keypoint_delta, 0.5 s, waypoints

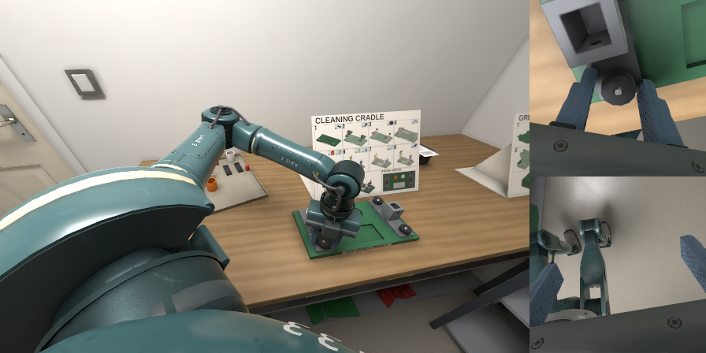R 435 139 -134, 0 100 0, 65 0 -76, 110. L 155 420 268, 0 100 -1, 94 0 -33, 39. Base. Head 49 37. Camera 461, 0 60 80, 100 0 0

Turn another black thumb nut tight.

R500500500 L500500501483501562517500434 B500500499
